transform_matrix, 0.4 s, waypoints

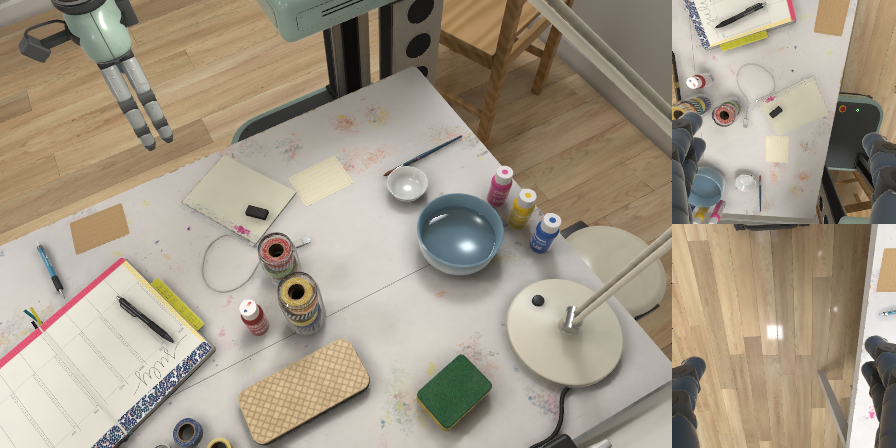R 668 52 312, 0 0 -100, 0 100 0, 126, tips 0 -75 146, 12 74 147, -12 74 147. L 401 444 338, 1 0 -100, 3 -100 0, 126, tips 0 75 145, 12 -74 147, -12 -74 147. Camera 357 1014 823, -17 -48 -86, -89 45 -8
right matrix: -1.000 0.000 0.000 0.668 0.000 1.000 -0.001 0.052 0.000 -0.001 -1.000 0.312; gripper: 0.126; thumb: 0.000 -0.075 0.146; index: 0.012 0.074 0.147; middle: -0.012 0.074 0.147
left matrix: 0.999 0.031 0.012 0.401 0.031 -1.000 0.004 0.444 0.012 -0.003 -1.000 0.338; gripper: 0.126; thumb: 0.000 0.075 0.145; index: 0.012 -0.074 0.147; middle: -0.012 -0.074 0.147

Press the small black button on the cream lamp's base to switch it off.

right matrix: -1.000 0.001 0.000 0.668 0.001 1.000 -0.001 0.053 0.000 -0.001 -1.000 0.312
left matrix: 0.882 0.454 0.124 0.325 0.444 -0.891 0.101 0.558 0.157 -0.034 -0.987 0.272
